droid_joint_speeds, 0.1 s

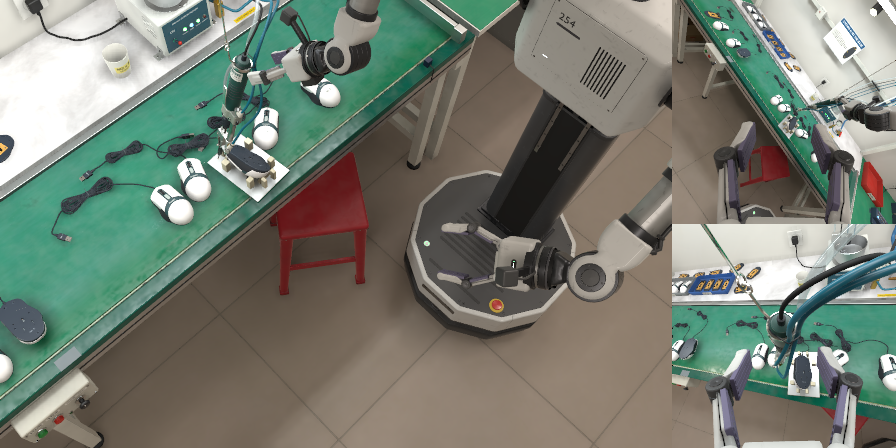R joints 141 10 116 80 52 -17, 558 -456 433, 30 -74 -60, -95 -21 -21, 71. L joints 143 4 94 80 -56 -85, 661 97 574, 36 -83 -42, -61 -55 57, 62. Torso joints 835. Camera 1113 252 1532, -33 -29 -90, -71 70 4

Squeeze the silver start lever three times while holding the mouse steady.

[-0.23, 0.32, -0.24, -0.29, 0.07, -0.05, 0.26, -0.01, 0.02, -0.01, -0.01, 0.00, 0.00, 0.36, 0.000]
